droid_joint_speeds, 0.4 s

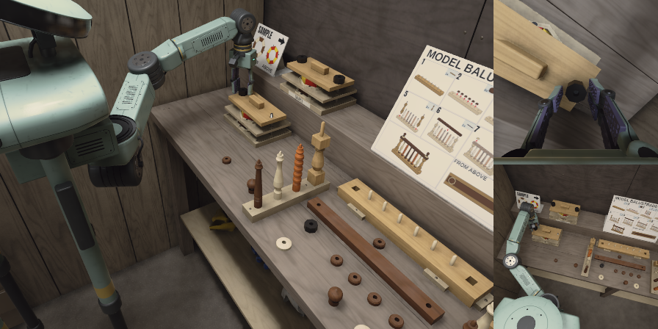R joints -62 104 81 63 81 104 144, 770 303 116, 0 0 -100, -53 85 0, 44. Torso joints 618. Base. Camera 113 -821 763, 41 68 -61, 86 -51 0

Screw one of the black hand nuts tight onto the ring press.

[-0.01, 0.05, 0.08, 0.00, -0.09, -0.05, -2.10, 0.63, 0.000, 0.000, 0.000, 0.000]
